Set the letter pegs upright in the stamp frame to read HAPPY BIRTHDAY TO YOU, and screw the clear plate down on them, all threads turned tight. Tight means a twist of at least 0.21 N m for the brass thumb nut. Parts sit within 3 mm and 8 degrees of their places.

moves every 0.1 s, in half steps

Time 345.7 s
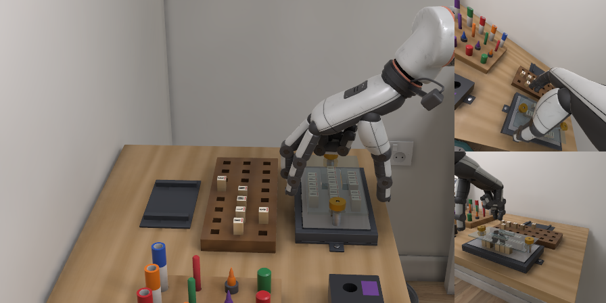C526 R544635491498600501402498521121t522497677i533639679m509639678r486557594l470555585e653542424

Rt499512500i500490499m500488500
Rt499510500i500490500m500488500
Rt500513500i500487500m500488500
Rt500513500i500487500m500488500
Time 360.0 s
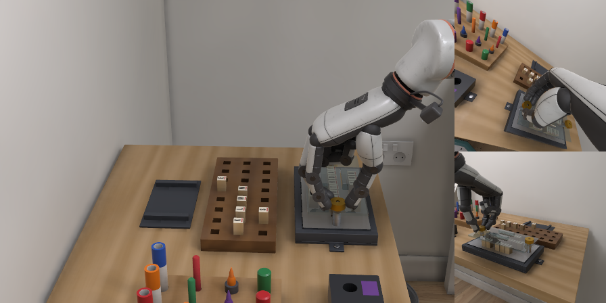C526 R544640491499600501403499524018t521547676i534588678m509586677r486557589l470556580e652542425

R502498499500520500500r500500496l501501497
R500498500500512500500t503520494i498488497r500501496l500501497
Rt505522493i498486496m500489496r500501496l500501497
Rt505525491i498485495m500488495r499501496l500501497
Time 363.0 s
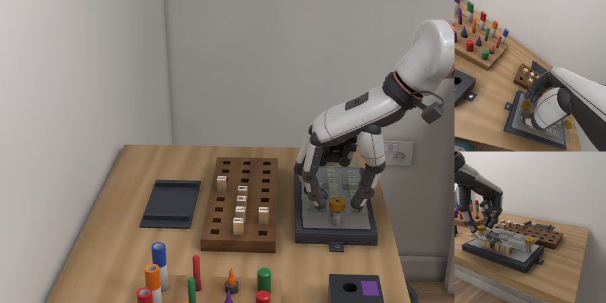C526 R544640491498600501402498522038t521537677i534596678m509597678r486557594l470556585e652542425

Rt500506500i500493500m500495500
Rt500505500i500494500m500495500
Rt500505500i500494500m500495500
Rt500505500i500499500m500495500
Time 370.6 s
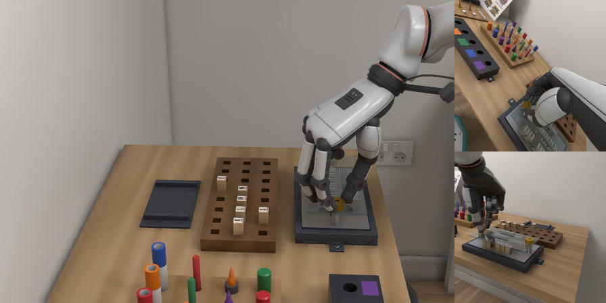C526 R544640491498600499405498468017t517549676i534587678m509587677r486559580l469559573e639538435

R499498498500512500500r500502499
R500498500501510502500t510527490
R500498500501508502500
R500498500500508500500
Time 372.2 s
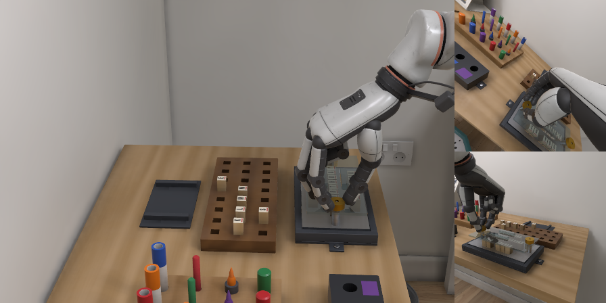C526 R544640491499600500400499493016t519549675i534587678m508586677r486561580l469559572e645539429

R500498500501510502500
R500500500500498500500t513527490i497485494
hold
hold
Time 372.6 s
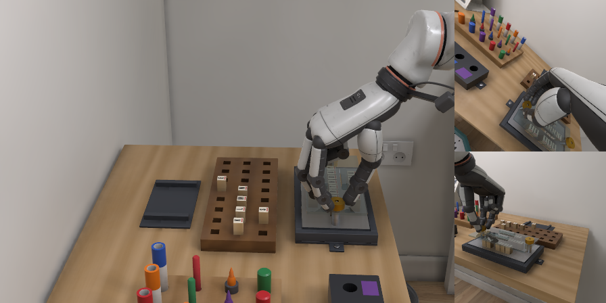C526 R544640491499600500400499493016t520549675i535587678m508586677r486561580l469559572e645539429

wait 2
Rt506514496i498492497m500494497
Rt500501500i500500501m500499500
Rt500499500i500501500m500501500
Rt501499500i500502500m500501500
Rt501498499i500502499m500502499
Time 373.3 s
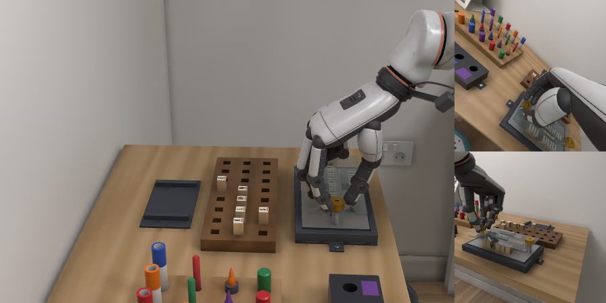C526 R544640491499600500400499493020t519547676i535589678m508588677r486561580l469559572e645539429

Rt501498500i500502500m500502500
Rt502490500i499509500m500509500r500497504l501498504
Rt502489501m501512501r500498504l500498504
Ri499506500m501507501r500497509l501498508
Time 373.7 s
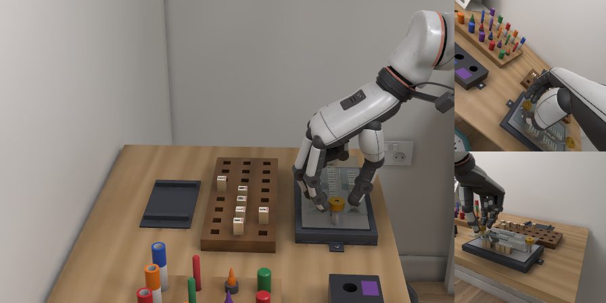C526 R544640491499600500400499494032t520541676i535595678m508594677r486559582l469558574e645539429

Rr500499506l501498506
R500492500l500500504
R500480500r500500503l500500502
R501470509r500500503l500500503
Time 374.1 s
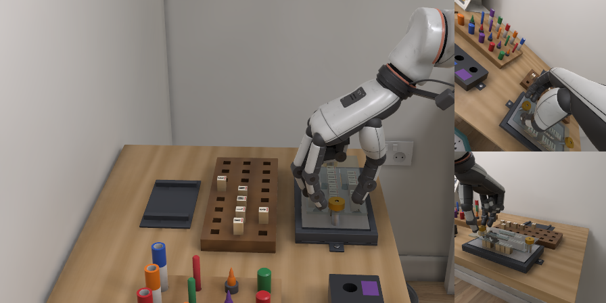C526 R544638491498600500400498494042t521535676i534598678m509598678r486558589l469556581e645540428

R502468522500502500500r500500503
R502474546499506498500r500500503l501500502
R506486571499510498500r500499502l501500501
R508496591500514500500
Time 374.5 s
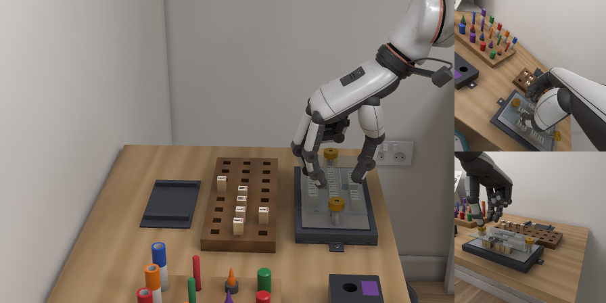C526 R545632500499600500400499498042t521535676i534598678m509598678r486558593l470556584e642539431

R508500598500518500500
R507500596502520499500
R507500596502520499500
R508502594503518501500
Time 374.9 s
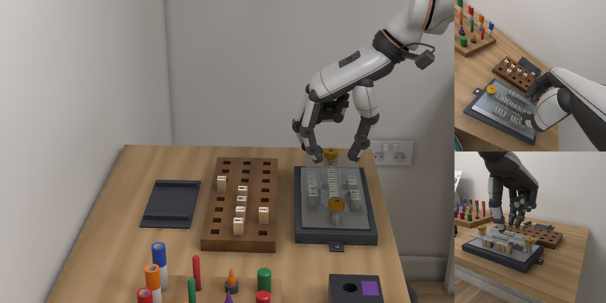C526 R546632522499600499401499512042t521535676i534598678m509598678r486557594l470556584e633538441

R507506589503516501500
R506514569503512501500
R503526540503508501500
R500530516
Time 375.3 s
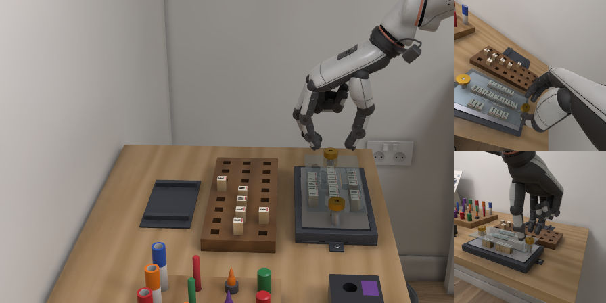C526 R547636537498600499402498521042t521535676i534598678m509598678r486557594l470556584e628538450

R500526504503502498500
R502516499
R501508497
R501500497501500502500
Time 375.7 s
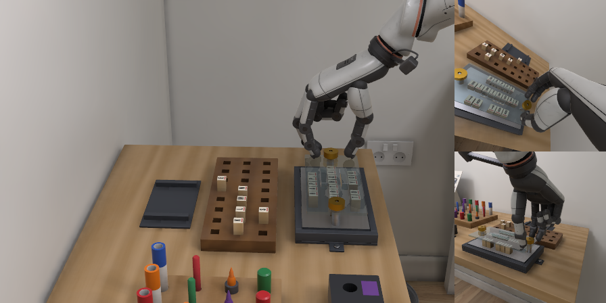C526 R548640538499600500402499522042t521535676i534598678m509598678r486557594l470556584e627538451

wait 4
R499498498
hold
hold
hold
Rt500504500i500496500m500494499
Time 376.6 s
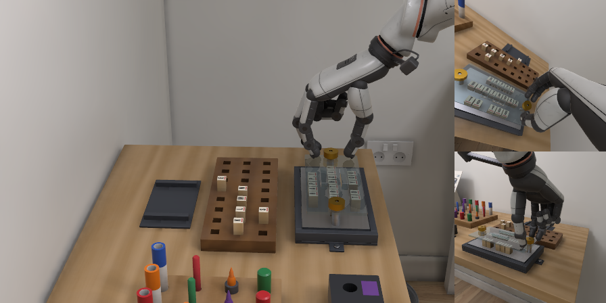C526 R547640538498600500402498522042t521535676i534598678m509598678r486557594l470556584e628538451

hold
Rt500504500i500496500m500495500
Rt500503500i500496500m500496500
Rt500503500i500496500m500496500
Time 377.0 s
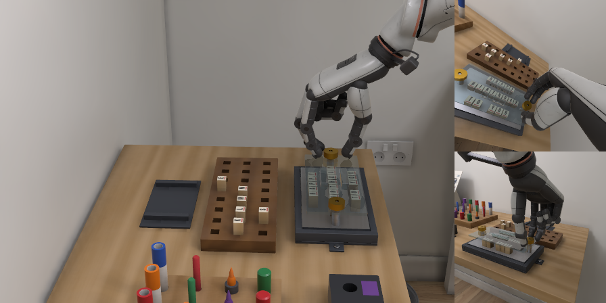C526 R547640538498600500402498522032t521539676i534593678m509592678r486557594l470556584e628538451

Rt500503500i500496500m500495500
Rt500504500i500496500m500496500
Rt500504500i500496500m500496500
Rt500504500i500495500m500501500
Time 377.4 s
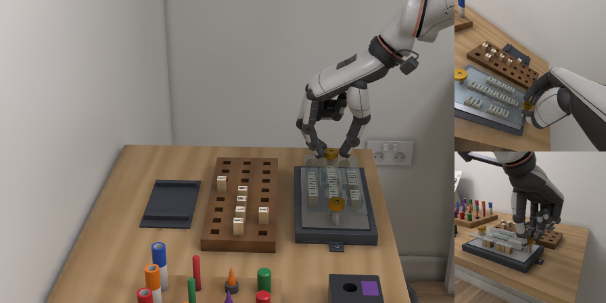C526 R547639538498600500402498522024t522543676i534589678m509587678r486557594l470556584e628538451

Rt500504500i499500500m500501500
Rt500503499i499497499m500497499
Rt501513496i498492497m500491497r500501497l500500497
Rt501515495i499490497m500491497r500500496l501500496
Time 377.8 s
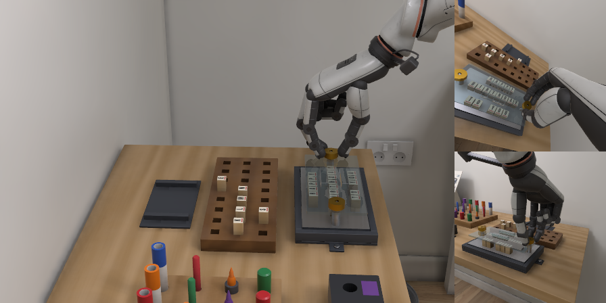C526 R547640538498600500402498522019t521546676i534587678m509586678r486558592l470556583e628538451

Rt502517495i498490497m500491497r500500496l501501496
R501498497500506500500t502518494i498489497m499491496r500500496l501501496
R501498497500518500500r500500496
R501498497500524500500r500501496l500501497
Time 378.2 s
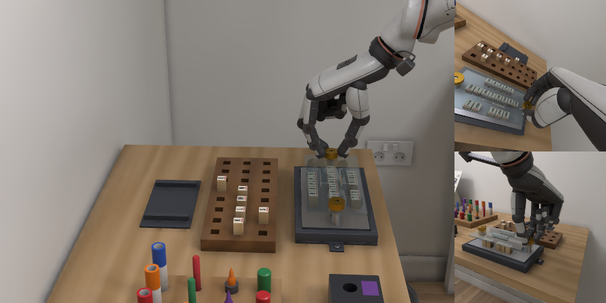C526 R547640538498600500404499528018t521547676i534587678m508586677r486557587l470557578e628538450

R501498497502524499500t503518494m500491496r500501496l500501497
R500498500502524499500t504520494i498489496m500490496r500501496l500501497
R500498500501524502500i498489496r499501496l500501497
R500498500501524502500t505521493m500489495r499501497l500501497
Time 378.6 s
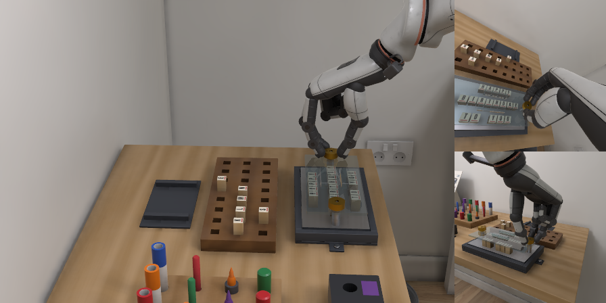C526 R547640537498600500412498547018t519547676i534586677m509586678r486559582l469559574e630538446

R502498499502522499500t506523492i498489496m500488495r499501497
R500498500502522499500t508526491i497488496m499487494r500502498
R499496498502524499500m499486494
R499496498501524502500i497488496r500502499
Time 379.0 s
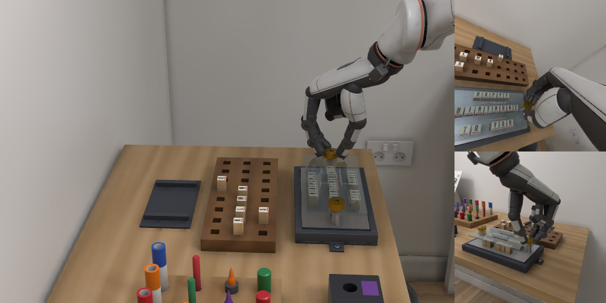C526 R547640537499600500421499561017t518548675i534585677m509586678r486560580l469559573e632538443

R500498500501524502500
R500498500500524500500
R500498500502524499500
R500498500502520499500t510526491
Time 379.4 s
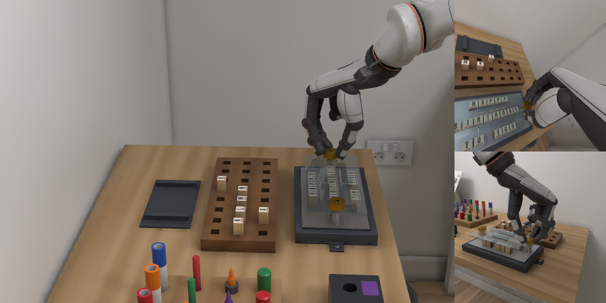C526 R547640537499600501432498574017t517547675i534585677m509586678r486561579l469559572e633538441

R502498499500514500500
R502498499500510500500
R500498500500508500500
R500498500500508500500t512526491m499484493
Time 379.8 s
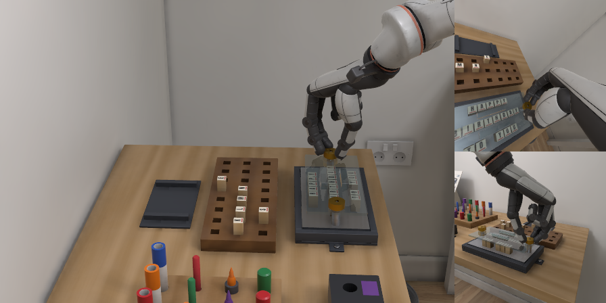C526 R547640537499600501438499578017t517547675i534584677m509587678r486561579l469559572e634538440

R502498499500510500500
R502498499500510500500
R499500498500508500500
R499500498500508500500
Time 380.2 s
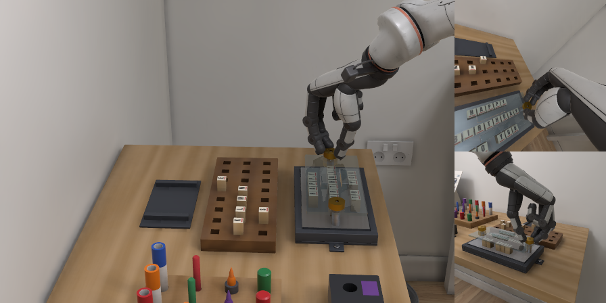C526 R547639537499600501442499581017t518548675i534584677m509587678r486561579l469559572e634538440

R500500500501510502500
R502500499503510501500t513526491
R499500498502508499500
R499502498500512500500
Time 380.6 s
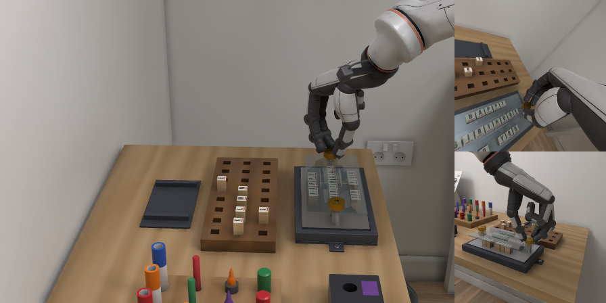C526 R547639537499600502447498585011t522551675i533582677m509584677r486561579l469559572e634538440

R498504497500518500500t510520493i498491497m499488494
R500504500500494500500t499512496i499496499m499491496r500500501
hold
R502504499t500514495m500490495l501500501
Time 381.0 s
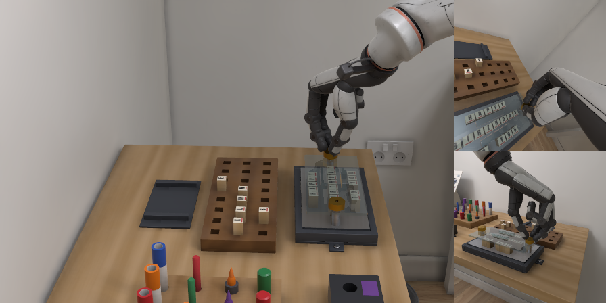C526 R547638537498600501446498584005t524555674i532579676m508583677r486561580l469559573e634538440

Rt499515494i499495498
Rt500516494m500490495
Rt500517494m500489495r499500499
R500500500500500500500t500518493i499494498l500500499
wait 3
Rt499515494i499495498m500490495
Rt498505498i500502500m500497497r500499502l501499502
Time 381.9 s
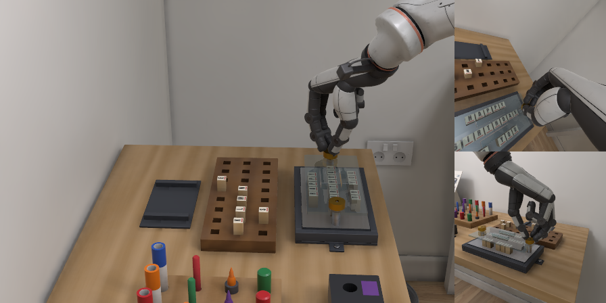C526 R547638538498600501447498585005t525555674i532579676m509584677r485561580l469559572e634538440

Rt497489502i501513502m500508500r500497509l501498505
Rt497480503i501513502m500513500r500498507l501497510
Rt497477503i501517502m500514501r500498510l501498509
Rt498482502i501509501
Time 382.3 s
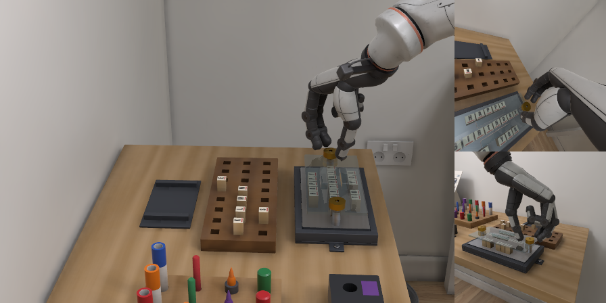C526 R547638538498600501447498585035t522538676i533593678m509596677r486558589l469556582e634538440

Rt500495500i500505500
Rt500501500r500500502l501500501
R499498498500498500500
R502502499501490497500m500499500
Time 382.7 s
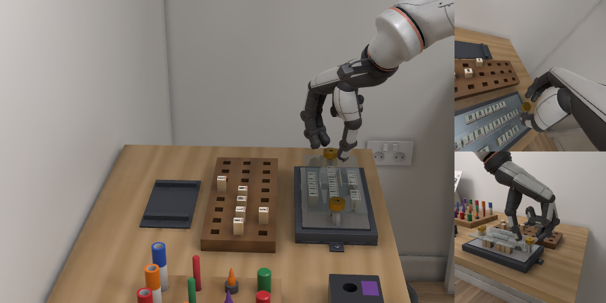C526 R547638537499600501445498584043t521534677i533598678m509599677r486557594l470556584e634538440

R502504499501482497500
R502504499500476500500
R503500501500472500500
R503500501500468500500
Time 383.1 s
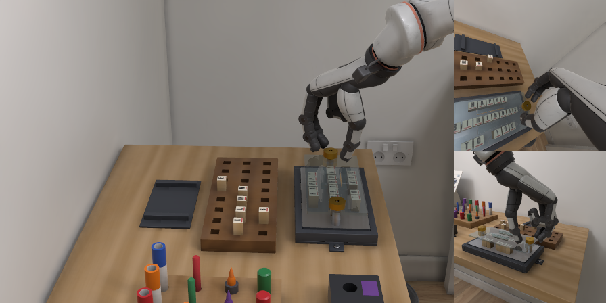C526 R548639537500600502430499571043t521534677i533598678m509598677r486557594l470556584e634538440

R501502502500466500500
R501502502500464500500
R501500502497464499500
R501500502497464499500
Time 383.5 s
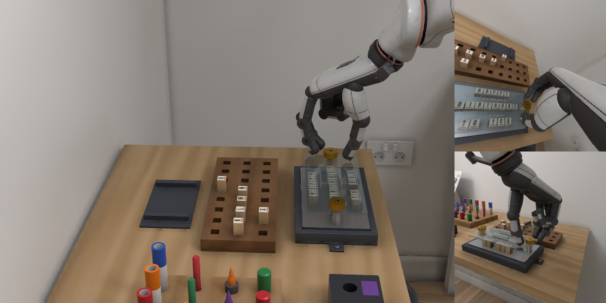C526 R547639538500600501415499553043t521534677i533598678m509598677r486557594l470556584e631538444

R503502501500464500500
R502502499500468500500
R500500500498472501500
R500500500498476501500
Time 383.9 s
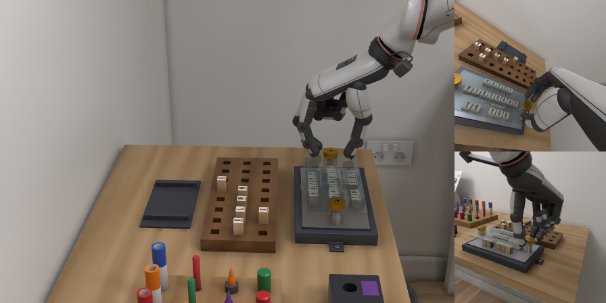C526 R547640538499600501405499530043t521534677i533598678m509598677r486557594l470556584e629538449

R502500499500480500500
hold
hold
hold
Rt500504500i500497500m500497500
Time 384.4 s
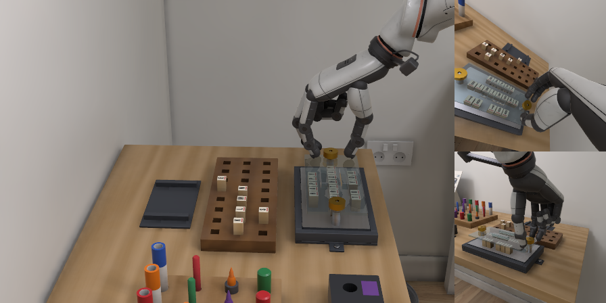C526 R548640538499600501402499522042t521534677i533598678m509598677r486557594l470556584e628538451

Rt500505500i500496500m500496500
Rt500505500i500496500m500496500
Rt500504500i500496500m500496500
Rt500504500i500496500m500496500
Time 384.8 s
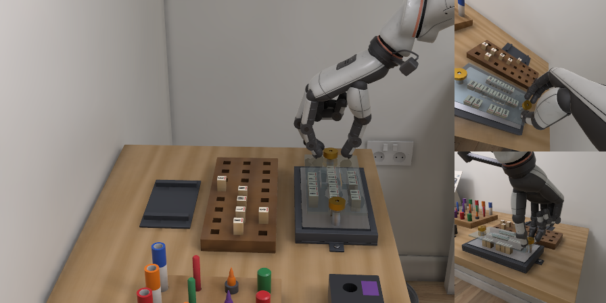C526 R548640538499600501402499522031t521541677i533593678m509592677r486557594l470556584e628538451

Rt500504500i500496500m500496500
Rt500504500i500496500m500496500
Rt500504500i500496500m500496500
Rt500504500i500501500m500496500
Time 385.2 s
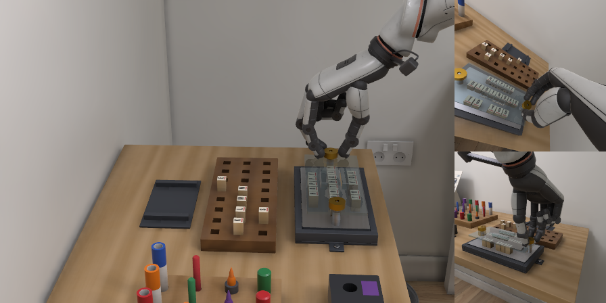C526 R547640538499600501402499522022t522545677i534589678m509588678r486557594l470556584e628538451

Rt500504500i500501500m500496500
Rt500502499i500498499m500500499
Rt501513496i499492498m500495497r500501497l500500498
Rt502520493i498488497m500491496r500500496l501500496
Rr500500496
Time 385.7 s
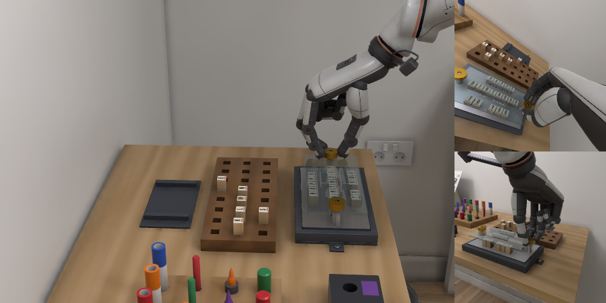C526 R548640538499600501402499522018t522548676i534588678m509587677r486557591l470556582e628538451

R499498498500502500500r500500496l501501496
R499498498500514500500i499490497r500501496l501501496
R501498497500522500500t502519494m500491497r500501496
R501498497500524500500t502520493r500501496l500501497
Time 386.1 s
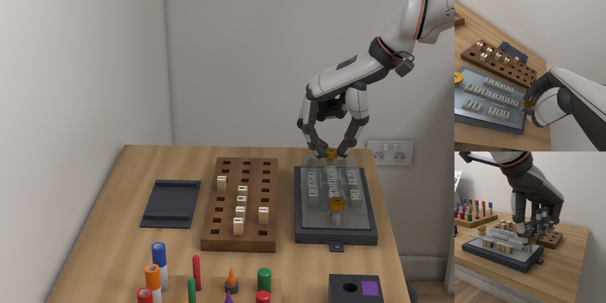C526 R548640538499600501405499530018t521548676i534588678m509587677r486558586l470557578e629538449

R499498498500524500500t503521493i498490497m499490496r500501496l500501497
R499498498502524499500t505522493i498489497m499489495r500501496l500501497
R499498498502524499500r500501497l500501497
R499498498503522501500t507524492m500489495r499501497
